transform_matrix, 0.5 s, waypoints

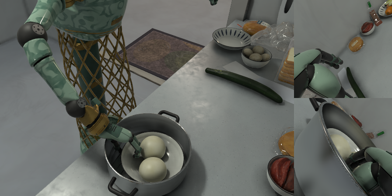R 475 -353 25, 17 6 -98, 92 34 18, 35, tips 13 16 105, 18 63 105, 3 63 105. L 439 39 343, 0 0 -100, -100 0 0, 81, tips 13 10 103, 18 -89 104, 3 -89 105. Camera 802 -691 669, -45 58 -68, 79 61 0
right matrix: -0.341 0.924 0.172 0.475 0.940 0.335 0.064 -0.353 0.001 0.184 -0.983 0.025; gripper: 0.035; thumb: 0.013 0.016 0.105; index: 0.018 0.063 0.105; middle: 0.003 0.063 0.105
left matrix: -0.001 -1.000 -0.002 0.439 -1.000 0.001 0.002 0.039 -0.002 0.002 -1.000 0.343; gripper: 0.081; thumb: 0.013 0.010 0.103; index: 0.018 -0.089 0.104; middle: 0.003 -0.089 0.105

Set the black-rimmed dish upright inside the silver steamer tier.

right matrix: -0.342 0.921 0.186 0.474 0.940 0.335 0.066 -0.353 -0.002 0.197 -0.980 0.065; gripper: 0.036; thumb: 0.013 0.014 0.105; middle: 0.004 0.063 0.105
left matrix: -0.001 -1.000 -0.001 0.439 -1.000 0.001 0.001 0.039 -0.001 0.001 -1.000 0.343
